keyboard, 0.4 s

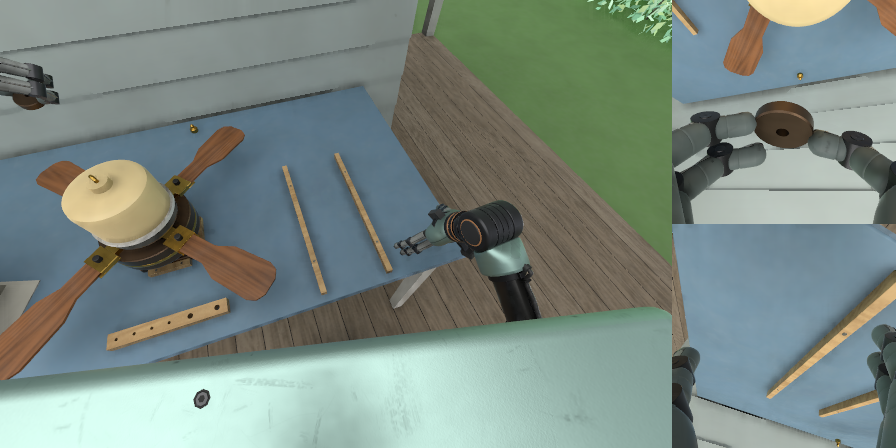R 215 579 324, -15 87 47, -71 23 -67, 126, tips 0 -75 146, 12 74 147, -12 74 147. L -471 250 381, 0 78 62, -100 -1 1, 31, tips 0 25 130, 12 -27 131, -12 -20 130. Base. Camera 700, 0 86 50, 100 0 0

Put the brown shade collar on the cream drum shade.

R> w1 L> w1 x15 B -17 -7 2.5
